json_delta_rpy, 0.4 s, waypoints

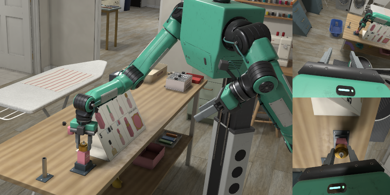R 615 -75 113, 0 0 -100, -81 58 0, 42. L 398 477 491, 54 -50 -68, -68 -74 0, 60. Camera 976 1334 923, -39 -85 -36, -92 39 7

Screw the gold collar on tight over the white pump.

{"right": {"position": {"x": 0.2, "y": 0.1, "z": 0.3}, "rotation": {"roll": -0.2, "pitch": 0.0, "yaw": -1.2}, "grip": 0.49}, "left": {"position": {"x": 0.2, "y": 0.1, "z": -0.1}, "rotation": {"roll": 0.0, "pitch": 0.0, "yaw": 0.1}}}
